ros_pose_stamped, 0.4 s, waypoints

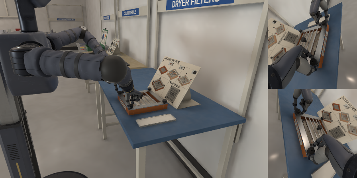R 519 -54 919, 0 0 -100, 68 73 0, 12, tips 16 28 124, 15 66 125, 7 45 63, -10 43 56, -22 41 51. L 511 177 919, 0 0 -100, -67 74 0, 12, tips 16 -28 124, 15 -66 125, 7 -45 63, -10 -43 56, -22 -42 51. Base. Camera 236 -963 1388, 29 89 -36, 95 -31 0
right_pose: {position: {x: 0.5187, y: -0.0536, z: 0.9193}, orientation: {x: -0.366, y: -0.930, z: -0.002, w: 0.003}}
right_gripper: {position: 0.0121}
right_thumb: {thumb_x: 0.0162, thumb_y: 0.0282, thumb_z: 0.1238}
right_index: {index_x: 0.0148, index_y: 0.0659, index_z: 0.1252}
right_middle: {middle_x: 0.0066, middle_y: 0.0448, middle_z: 0.0627}
right_ring: {ring_x: -0.0102, ring_y: 0.0430, ring_z: 0.0559}
right_little: {little_x: -0.0218, little_y: 0.0414, little_z: 0.0511}
left_pose: {position: {x: 0.5113, y: 0.1771, z: 0.9194}, orientation: {x: 0.361, y: -0.933, z: 0.000, w: 0.001}}
left_gripper: {position: 0.0124}
left_thumb: {thumb_x: 0.0157, thumb_y: -0.0279, thumb_z: 0.1239}
left_index: {index_x: 0.0149, index_y: -0.0657, index_z: 0.1250}
left_middle: {middle_x: 0.0066, middle_y: -0.0449, middle_z: 0.0626}
left_ring: {ring_x: -0.0100, ring_y: -0.0432, ring_z: 0.0558}
left_little: {little_x: -0.0218, little_y: -0.0419, little_z: 0.0512}
base: {forward: 0.0000, left: 0.0000, turn_left: 0.000}

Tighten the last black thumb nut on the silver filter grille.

right_pose: {position: {x: 0.5178, y: -0.0528, z: 0.9192}, orientation: {x: -0.463, y: -0.886, z: 0.001, w: 0.000}}
right_gripper: {position: 0.0010}
right_thumb: {thumb_x: 0.0182, thumb_y: 0.0462, thumb_z: 0.1188}
right_index: {index_x: 0.0178, index_y: 0.0469, index_z: 0.1192}
right_middle: {middle_x: 0.0065, middle_y: 0.0446, middle_z: 0.0633}
right_ring: {ring_x: -0.0102, ring_y: 0.0437, ring_z: 0.0556}
right_little: {little_x: -0.0211, little_y: 0.0406, little_z: 0.0518}
left_pose: {position: {x: 0.5114, y: 0.1765, z: 0.9195}, orientation: {x: 0.264, y: -0.965, z: -0.002, w: -0.002}}
left_gripper: {position: 0.0000}
left_thumb: {thumb_x: 0.0187, thumb_y: -0.0539, thumb_z: 0.1149}
left_index: {index_x: 0.0191, index_y: -0.0406, index_z: 0.1151}
left_middle: {middle_x: 0.0066, middle_y: -0.0443, middle_z: 0.0629}
left_ring: {ring_x: -0.0102, ring_y: -0.0435, ring_z: 0.0556}
left_little: {little_x: -0.0215, little_y: -0.0419, little_z: 0.0512}
base: {forward: 0.0006, left: 0.0000, turn_left: 0.000}
